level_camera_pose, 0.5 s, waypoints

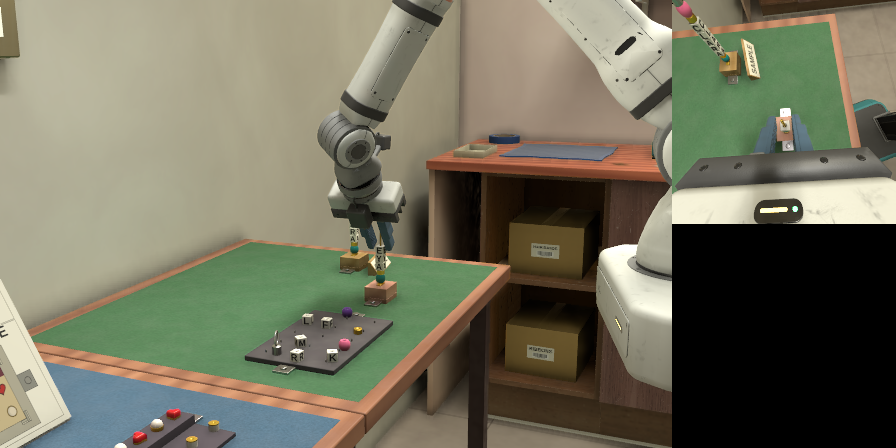R 67 329 1332, 24 82 52, 90 0 -43, 21. Base. Camera 430, 0 22 98, 100 2 0
R517582583524582552590500457021 B500500500

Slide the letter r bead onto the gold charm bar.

R497587539527582550588500453021
